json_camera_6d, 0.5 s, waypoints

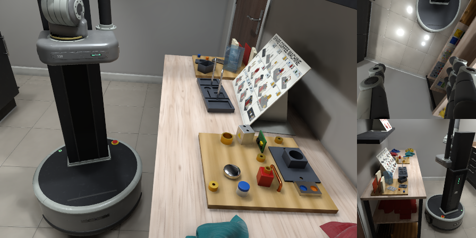R -540 -149 523, -8 83 55, 94 -12 32, 152, tips 0 -92 176, 30 90 178, 0 90 178, -30 90 178. Base. Camera 1329, 8 -83 -55
{"arm": {"position": [-0.540, -0.149, 0.523], "rotation": [-0.334, -0.546, 0.768, 0.939, -0.124, 0.321], "gripper": 0.152, "thumb": [0.000, -0.092, 0.176], "index": [0.030, 0.090, 0.178], "middle": [0.000, 0.090, 0.178], "ring": [-0.030, 0.090, 0.178]}, "base": [0.000, 0.000, 0.000]}

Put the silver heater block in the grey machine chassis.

{"arm": {"position": [-0.539, -0.149, 0.523], "rotation": [-0.334, -0.546, 0.768, 0.939, -0.123, 0.321], "gripper": 0.152, "thumb": [0.000, -0.092, 0.176], "index": [0.030, 0.090, 0.178], "middle": [0.000, 0.090, 0.178], "ring": [-0.030, 0.090, 0.178]}, "base": [0.037, 0.005, 0.266]}
